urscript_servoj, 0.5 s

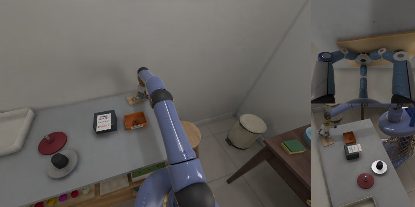R joints 3 69 6 38 -7 56 -58, 779 -13 12, 29 -1 -96, 49 86 14, 33, tips 0 -25 132, 22 12 132, -20 13 132. Torso joints 472. Base. Camera 18 127 698, 67 -21 -71, -30 -95 0
servoj([0.0507, 1.2120, 0.1019, 0.6695, -0.1148, 0.9742, -1.0092])
rq_move(195)
set_thumb([0.000, -0.025, 0.132])
set_index([0.022, 0.012, 0.132])
set_middle([-0.020, 0.013, 0.132])
set_torso([0.472])
set_base([0.000, 0.000, 0.0000])

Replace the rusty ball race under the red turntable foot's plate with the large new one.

servoj([0.0488, 1.1075, 0.1059, 0.6850, -0.1121, 1.0623, -1.0061])
rq_move(221)
set_thumb([0.000, -0.014, 0.126])
set_index([0.007, 0.005, 0.124])
set_middle([-0.008, 0.004, 0.123])
